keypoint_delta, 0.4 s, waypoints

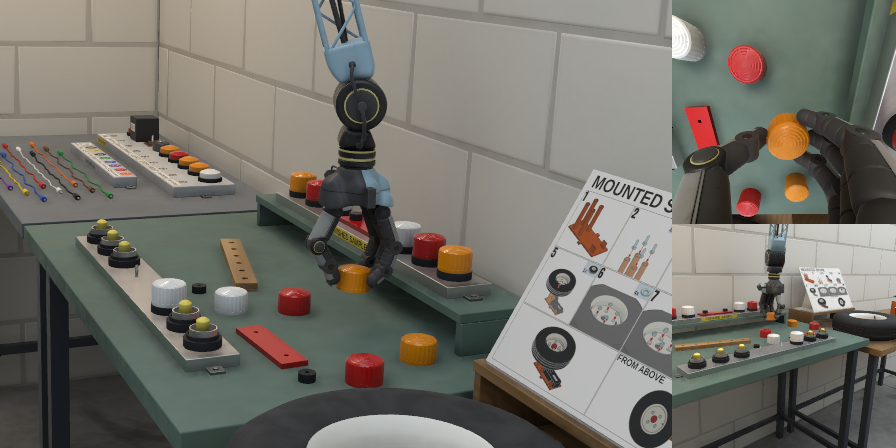R 49 506 1737, 0 100 0, 92 -1 38, 48, tips 0 -32 174, 30 24 176, 0 40 179, -30 25 176. Camera 1448, 1 24 97, 100 -5 0

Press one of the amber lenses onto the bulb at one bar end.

R433458553512500505485501495t500531488i500490497m500468491r500487496
